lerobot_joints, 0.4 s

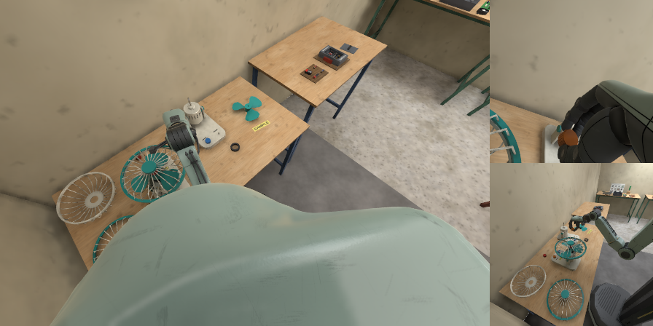R joints -3 8 121 -2 -74 4, 650 45 277, 31 3 -95, 95 -2 31, 21, tips 19 36 148, 31 75 149, 9 77 150, -13 52 67. Torso joints 694. Base. Camera 88 -26 915, 42 -19 -89, -40 -92 0
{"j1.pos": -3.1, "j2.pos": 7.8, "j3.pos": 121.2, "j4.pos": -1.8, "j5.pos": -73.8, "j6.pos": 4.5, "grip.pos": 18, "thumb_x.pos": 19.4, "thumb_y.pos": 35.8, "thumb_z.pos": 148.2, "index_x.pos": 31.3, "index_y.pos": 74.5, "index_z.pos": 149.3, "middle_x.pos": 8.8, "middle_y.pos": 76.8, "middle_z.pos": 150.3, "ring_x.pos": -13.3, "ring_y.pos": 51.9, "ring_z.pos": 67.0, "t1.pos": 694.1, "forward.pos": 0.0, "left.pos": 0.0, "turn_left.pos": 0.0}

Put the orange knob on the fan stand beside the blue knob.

{"j1.pos": 7.5, "j2.pos": 10.8, "j3.pos": 108.7, "j4.pos": 8.0, "j5.pos": -63.8, "j6.pos": -10.7, "grip.pos": 5, "thumb_x.pos": 20.8, "thumb_y.pos": 55.5, "thumb_z.pos": 142.2, "index_x.pos": 29.7, "index_y.pos": 66.2, "index_z.pos": 146.5, "middle_x.pos": 8.2, "middle_y.pos": 65.7, "middle_z.pos": 146.0, "ring_x.pos": -13.3, "ring_y.pos": 52.0, "ring_z.pos": 67.0, "t1.pos": 694.1, "forward.pos": 0.0, "left.pos": 0.0, "turn_left.pos": 0.0}
